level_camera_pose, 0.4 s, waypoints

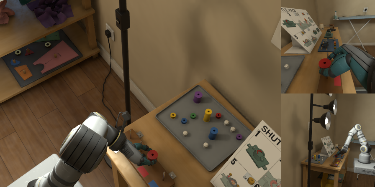R 37 1115 517, 70 67 25, 34 0 -94, 17, tips 13 19 105, 12 58 105, 5 38 53. Base. Camera 1214, 0 83 56, 100 0 0
R509779379570567525534500406017t500500500i500500500m500500500 B500500500

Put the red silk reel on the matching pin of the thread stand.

R509784379570567525534500406002t501511498i502489497
